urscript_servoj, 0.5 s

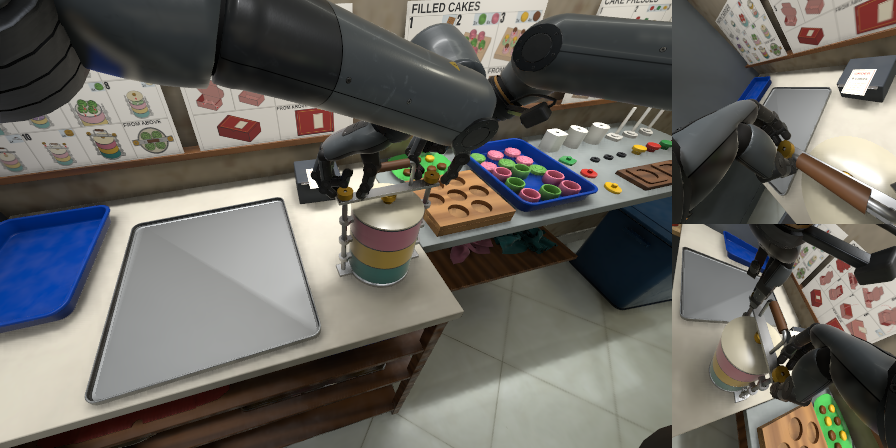R joints 113 94 -102 114 127 -53 -24, 545 -236 223, 0 0 -100, 55 83 0, 30, tips 16 23 124, 26 70 124, 6 70 125, -13 40 66. L joints 132 19 -103 86 116 -98 144, 518 -77 223, -1 0 -100, -41 -91 0, 30, tips 17 -23 124, 26 -70 125, 6 -70 125, -13 -40 66. Torso joints 572. Base. Head -7 43. Camera 133 -11 512, 72 -9 -69, -12 -99 0
servoj([1.9756, 1.6475, -1.7722, 1.9811, 2.2218, -0.9247, -0.4276]) # right
rq_move(175) # right
set_thumb([0.016, 0.023, 0.124]) # right
set_index([0.026, 0.070, 0.124]) # right
set_middle([0.006, 0.070, 0.125]) # right
set_ring([-0.013, 0.040, 0.066]) # right
servoj([2.3091, 0.3339, -1.7973, 1.4982, 2.0176, -1.7093, 2.5140]) # left
rq_move(175) # left
set_thumb([0.017, -0.023, 0.124]) # left
set_index([0.026, -0.070, 0.125]) # left
set_middle([0.006, -0.070, 0.125]) # left
set_ring([-0.013, -0.040, 0.066]) # left
set_torso([0.572])
set_base([0.000, 0.000, 0.0000])
set_head([-0.1217, 0.7587])

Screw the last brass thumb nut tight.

servoj([1.9766, 1.6481, -1.7729, 1.9826, 2.2191, -0.9251, -0.4227]) # right
rq_move(203) # right
set_thumb([0.016, 0.029, 0.124]) # right
set_index([0.026, 0.066, 0.124]) # right
set_middle([0.006, 0.064, 0.125]) # right
servoj([2.3090, 0.3370, -1.7984, 1.5020, 2.0161, -1.7065, 2.5131]) # left
rq_move(202) # left
set_thumb([0.017, -0.029, 0.124]) # left
set_index([0.026, -0.065, 0.125]) # left
set_middle([0.006, -0.064, 0.125]) # left
set_base([0.000, 0.000, -0.0004])
